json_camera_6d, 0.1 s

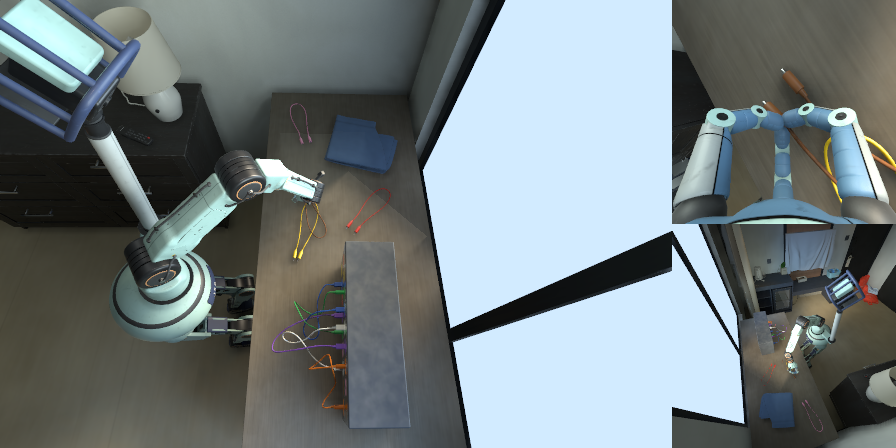R -145 -142 1380, -25 -11 96, 28 94 18, 3, tips 0 -9 130, 8 2 133, -10 3 132. Base. Camera 1208, 5 -45 -89
{"arm": {"position": [-0.145, -0.142, 1.380], "rotation": [0.925, -0.317, 0.207, 0.283, 0.942, 0.180], "gripper": 0.003, "thumb": [0.000, -0.009, 0.130], "index": [0.008, 0.002, 0.133], "middle": [-0.010, 0.003, 0.132]}, "base": [0.000, 0.000, 0.000]}

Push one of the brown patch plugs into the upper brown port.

{"arm": {"position": [-0.145, -0.142, 1.380], "rotation": [0.925, -0.317, 0.208, 0.283, 0.942, 0.180], "gripper": 0.000, "thumb": [0.000, -0.008, 0.129], "index": [-0.002, -0.001, 0.126], "middle": [-0.002, 0.001, 0.127]}, "base": [0.000, 0.000, 0.000]}
